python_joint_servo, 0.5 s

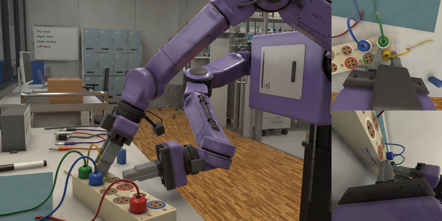R joints 75 -16 66 61 -25 95 -6, 606 151 861, 98 -2 -18, 18 -1 98, 0. L joints 126 -9 16 80 -31 -26 51, 656 86 870, 48 -2 -88, -4 -100 0, 29. Torso joints 700. Camera 751 847 1111, -31 -94 -15, -95 31 1
right.servo_j([1.313, -0.281, 1.153, 1.070, -0.440, 1.650, -0.099])
right.gripper.move(0.000)
left.servo_j([2.199, -0.155, 0.277, 1.391, -0.538, -0.445, 0.882])
left.gripper.move(0.029)
torso.move(0.700)

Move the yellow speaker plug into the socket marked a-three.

right.servo_j([1.284, -0.283, 1.169, 1.038, -0.399, 1.598, -0.103])
left.servo_j([2.231, -0.119, 0.311, 1.380, -0.509, -0.510, 0.856])
left.gripper.move(0.000)
torso.move(0.699)
